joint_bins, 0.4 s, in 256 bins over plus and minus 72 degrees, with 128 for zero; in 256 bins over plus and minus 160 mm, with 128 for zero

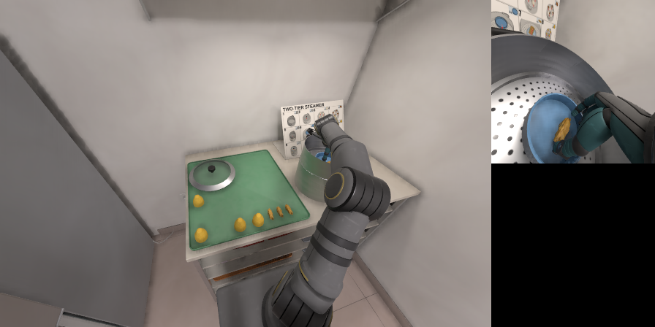R joints 58 32 33 71 -52 66 71, 457 -376 164, 0 0 -100, 5 -100 0, 34, tips 13 7 105, 13 70 105, 6 37 62. Torso joints 436. Base. Camera 21 135 618, 73 -21 -65, -27 -96 0

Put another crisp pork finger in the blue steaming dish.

130 125 133 111 131 143 114 108 128 128 128 128 128 128 128 128 128 128 128 128 128
